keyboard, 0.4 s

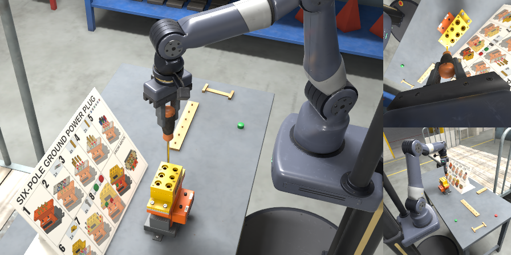R -25 770 872, 0 100 0, -74 0 -67, 31. Base. Camera 1893, 3 68 74, 100 -4 0

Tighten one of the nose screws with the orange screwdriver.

> d2 f6 s1 e26 x10
